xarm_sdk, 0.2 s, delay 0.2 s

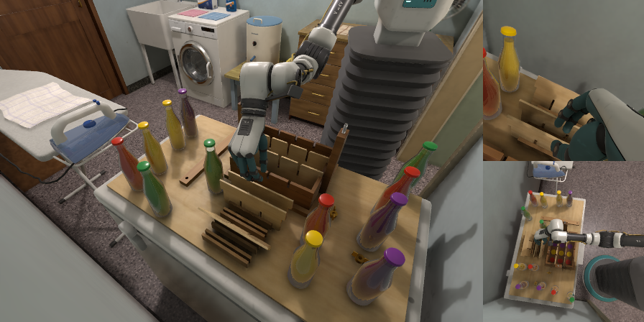R 648 -357 995, 8 29 -96, 96 -28 -1, 17, tips 15 31 124, 24 63 125, 6 63 125, -10 40 66, -21 40 59. Base. Camera 1038 -277 1425, -68 -22 -70, -28 96 -3
arm.set_servo_cartesian([647.5, -357.1, 995.2, -179.6, -17.2, 73.6])
arm.set_gripper_position(152)
arm.move_thumb(15.3, 30.9, 124.0)
arm.move_index(23.8, 63.1, 125.2)
arm.move_middle(6.0, 63.0, 125.1)
arm.move_ring(-9.7, 39.9, 66.0)
arm.move_little(-21.0, 39.5, 59.5)
base.move(0.0, 0.0, 0.0)

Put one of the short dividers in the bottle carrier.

arm.set_servo_cartesian([655.6, -358.4, 978.9, -180.1, -17.0, 73.3])
arm.set_gripper_position(153)
arm.move_thumb(15.3, 31.0, 124.0)
arm.move_index(23.0, 63.7, 125.2)
arm.move_ring(-9.7, 39.8, 66.0)
arm.move_little(-20.7, 39.6, 59.5)
base.move(0.1, -0.1, 0.0)
